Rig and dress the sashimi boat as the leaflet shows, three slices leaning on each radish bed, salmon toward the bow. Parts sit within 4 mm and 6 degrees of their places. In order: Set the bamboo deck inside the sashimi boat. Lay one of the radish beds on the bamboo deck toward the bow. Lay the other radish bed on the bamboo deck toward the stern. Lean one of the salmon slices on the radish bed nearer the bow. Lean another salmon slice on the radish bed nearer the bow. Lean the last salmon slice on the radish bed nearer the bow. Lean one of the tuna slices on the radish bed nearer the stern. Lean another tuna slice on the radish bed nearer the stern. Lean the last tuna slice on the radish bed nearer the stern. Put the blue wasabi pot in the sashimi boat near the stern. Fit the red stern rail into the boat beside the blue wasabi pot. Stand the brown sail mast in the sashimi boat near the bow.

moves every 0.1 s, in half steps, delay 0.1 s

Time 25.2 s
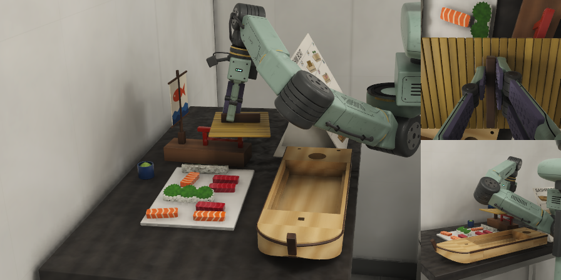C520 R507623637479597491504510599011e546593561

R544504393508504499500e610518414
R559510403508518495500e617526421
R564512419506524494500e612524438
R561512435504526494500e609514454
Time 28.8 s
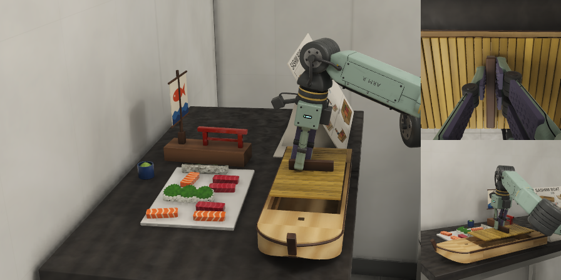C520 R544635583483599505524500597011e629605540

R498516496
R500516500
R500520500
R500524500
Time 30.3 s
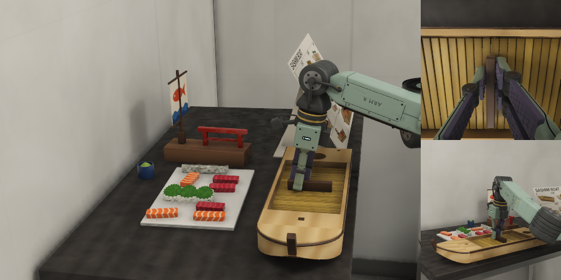C520 R543645581483598504524500597011e631610538

hold
hold
hold
hold
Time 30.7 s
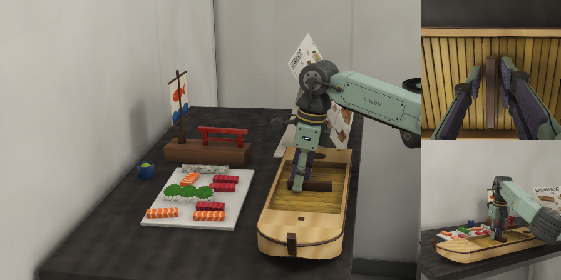C520 R543645581483598504524500597026e631610538

R502494500
R504480500
R506466498
R508454497
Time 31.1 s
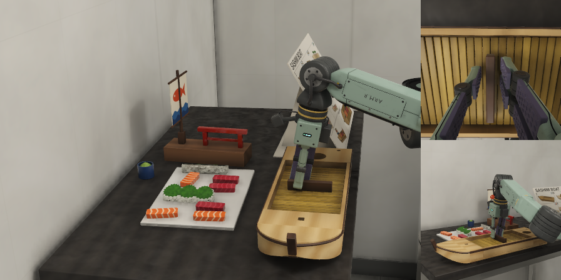C520 R544643581483598504524500597025e631610539

R499454508
R480462523500500498500
R455474543498500494520
R432486563497498492500
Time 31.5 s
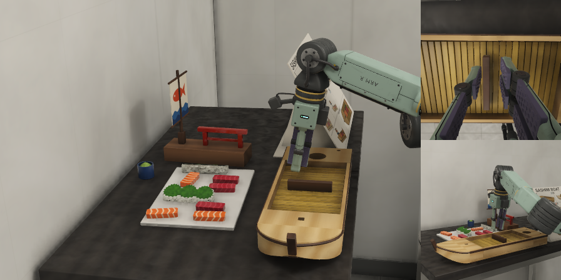C520 R541633584484599504524500597026e628604540

R417494578497498492500
R416500582498498494500
R412504584500498494500e369498543
R412508582500498494500e369512549
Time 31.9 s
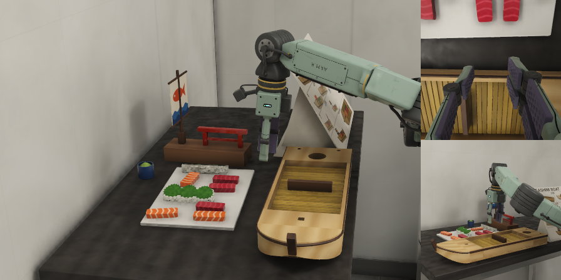C520 R524632601490600502522500597046e604594548

R412514582497498492500e382502562
R414516582498498494500
R419520578500498496500
R425528569500498496500
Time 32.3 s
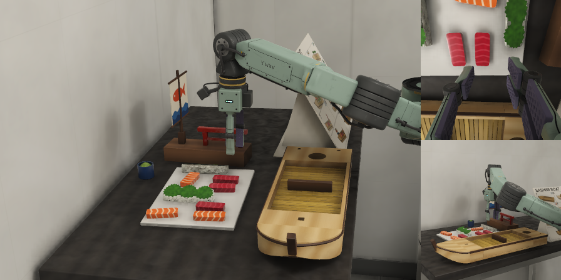C520 R505635619497600501521500598046e578595561

R440534556498500496500
R457538539498500498500
R473536522
R489528509
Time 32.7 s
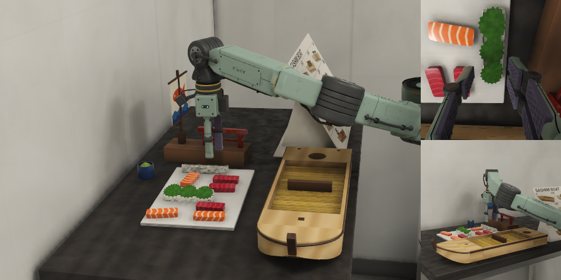C520 R493642631500600499520501598046e563597575

R498516502
hold
hold
hold
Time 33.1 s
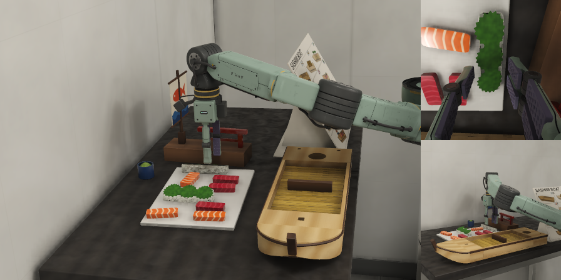C520 R493645631500600499520501598046e562599575

R498512500502500500500
R496522502
R498528502
R500526502
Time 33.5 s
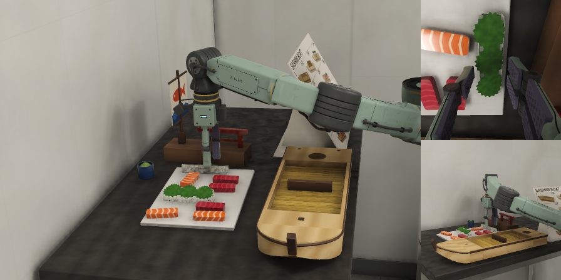C520 R492648631500600500520500598046e562600574

R500522500
R500518500
R500512500
R500506498500500498487
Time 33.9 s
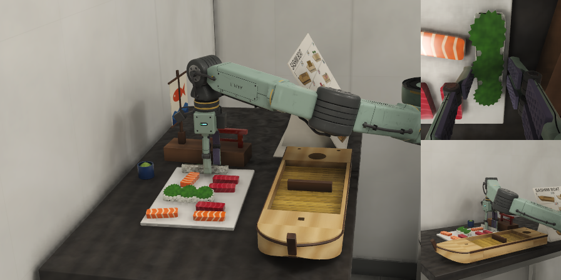C520 R492653632500600500520500598046e561603574

hold
R500500500500500500500
hold
R500498500
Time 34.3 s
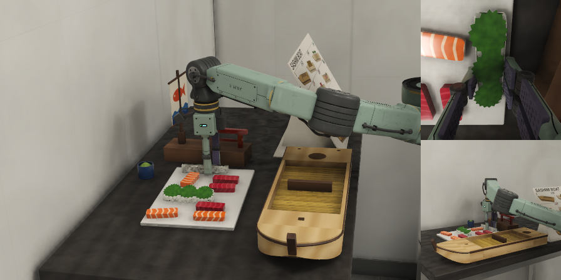C520 R492653631500600500520500598034e561603574

R500486500
R502468498500502500500
R511452485500510500500
R522444466500522500500
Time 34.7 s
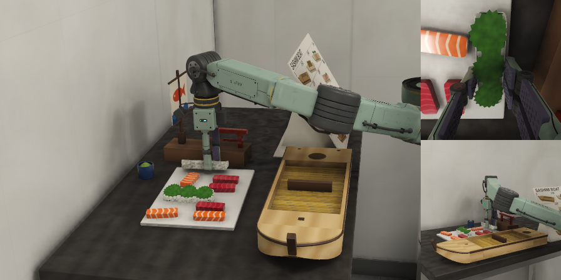C520 R493649631500600500522500598034e561601574

R538448439500538500500
R552458418500552500500
R560468406500562500500
R563476401500566500500
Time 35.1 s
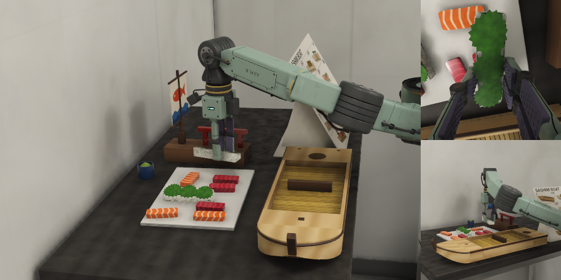C520 R502638616500600500551500586034e571598566

R567482397500568498500
R569486395500568498500e588504444
R567488395500568498500e593500451
R567490397498568498500e596492461
